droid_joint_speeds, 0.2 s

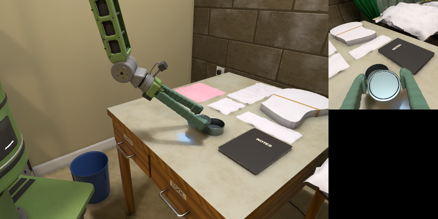R joints -39 60 109 -144 45 -8, 708 353 77, 80 12 -58, 15 -99 0, 87. Torso joints 24. Camera 703 -373 482, -15 87 -46, 99 16 -2

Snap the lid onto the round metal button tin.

[-0.04, 0.03, -0.10, 0.08, -0.05, -0.07, 0.46, 0.000]
